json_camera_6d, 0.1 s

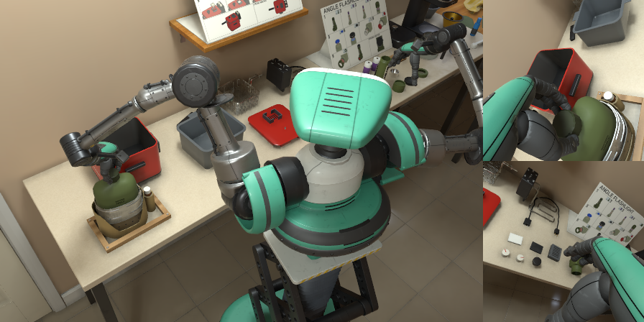R 540 -295 1429, -3 70 72, -41 -66 62, 96, tips 15 -12 123, 21 106 124, 4 106 125, -13 107 122, -28 104 102. L -361 36 1195, -4 69 72, -12 71 -69, 33, tips 15 -23 124, 23 -70 125, 6 -72 125, -10 -43 56, -22 -42 51. Base. Camera 1985, 3 -70 -72
{"right": {"position": [0.540, -0.295, 1.429], "rotation": [-0.911, 0.274, -0.309, -0.411, -0.664, 0.625], "gripper": 0.096, "thumb": [0.015, -0.012, 0.123], "index": [0.021, 0.106, 0.124], "middle": [0.004, 0.106, 0.125], "ring": [-0.013, 0.107, 0.122], "little": [-0.028, 0.104, 0.102]}, "left": {"position": [-0.361, 0.036, 1.195], "rotation": [0.992, 0.117, -0.056, -0.123, 0.712, -0.691], "gripper": 0.033, "thumb": [0.015, -0.023, 0.124], "index": [0.023, -0.070, 0.125], "middle": [0.006, -0.072, 0.125], "ring": [-0.010, -0.043, 0.056], "little": [-0.022, -0.042, 0.051]}, "base": [0.000, 0.000, 0.000]}

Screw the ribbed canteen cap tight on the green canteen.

{"right": {"position": [0.540, -0.294, 1.428], "rotation": [-0.911, 0.275, -0.308, -0.411, -0.664, 0.625], "gripper": 0.096, "thumb": [0.015, -0.012, 0.123], "index": [0.021, 0.106, 0.124], "middle": [0.004, 0.106, 0.125], "ring": [-0.013, 0.107, 0.122], "little": [-0.028, 0.104, 0.102]}, "left": {"position": [-0.361, 0.037, 1.195], "rotation": [0.832, 0.422, -0.359, -0.553, 0.588, -0.590], "gripper": 0.018, "thumb": [0.015, -0.043, 0.119], "index": [0.022, -0.061, 0.123], "middle": [0.006, -0.061, 0.122], "ring": [-0.011, -0.043, 0.056], "little": [-0.021, -0.041, 0.052]}, "base": [0.000, 0.000, 0.000]}
